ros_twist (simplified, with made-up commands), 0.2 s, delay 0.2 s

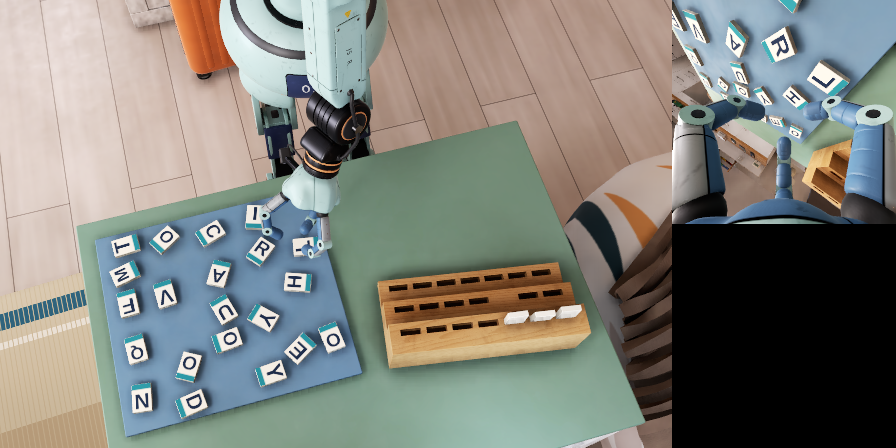R 435 -137 92, 39 -40 -83, 31 91 -29, 46, tips 0 -31 132, 27 16 133, -27 16 133. Base. Camera 939 -200 1291, -39 10 -91, 26 97 0

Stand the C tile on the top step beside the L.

twist: {linear: {x: -0.086, y: -0.134, z: -0.027}, angular: {x: 0.42, y: -0.32, z: -1.25}}
gripper: {position: 0.046}
thumb: {thumb_x: 0.000, thumb_y: 0.000, thumb_z: 0.000}
index: {index_x: 0.000, index_y: 0.000, index_z: 0.000}
middle: {middle_x: 0.000, middle_y: 0.000, middle_z: 0.000}
cmd_vel: {linear: {x: 0.000, y: 0.000}, angular: {z: 0.00}}
